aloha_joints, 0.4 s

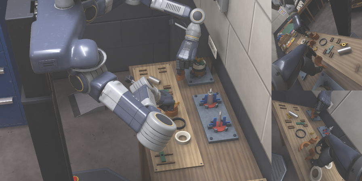R joints 50 77 -124 127 23 -51 71, 337 -65 79, -4 6 -100, 82 57 0, 36, tips 15 12 124, 14 82 126, 7 44 74, -10 40 66, -21 39 59. L joints 36 79 -99 62 121 -85 -100, 476 165 95, -5 2 -100, 54 84 -1, 23, tips 15 -20 124, 14 -72 125, 7 -45 63, -10 -43 56, -22 -42 51. Torso joints 607. Base. Camera 112 -1357 1299, 8 76 -64, 99 -14 -5
[0.633, 1.381, -1.724, 1.088, 2.117, -1.487, -1.740, 0.24, 0.015, -0.020, 0.124, 0.014, -0.072, 0.125, 0.007, -0.045, 0.063, -0.010, -0.043, 0.056, -0.022, -0.042, 0.051, 0.868, 1.343, -2.159, 2.225, 0.406, -0.887, 1.233, 0.37, 0.015, 0.012, 0.124, 0.014, 0.082, 0.126, 0.007, 0.044, 0.074, -0.010, 0.040, 0.066, -0.021, 0.039, 0.059, 0.607, 0.000, 0.000, 0.000]

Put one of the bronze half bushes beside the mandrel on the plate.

[0.718, 1.372, -1.732, 1.217, 2.098, -1.155, -1.310, 0.08, 0.018, -0.050, 0.115, 0.020, -0.042, 0.115, 0.007, -0.045, 0.063, -0.011, -0.042, 0.056, -0.022, -0.042, 0.051, 0.869, 1.340, -2.162, 2.223, 0.401, -0.885, 1.233, 0.37, 0.015, 0.012, 0.124, 0.014, 0.082, 0.126, 0.007, 0.043, 0.074, -0.010, 0.040, 0.066, -0.021, 0.039, 0.059, 0.609, 0.000, 0.000, 0.000]
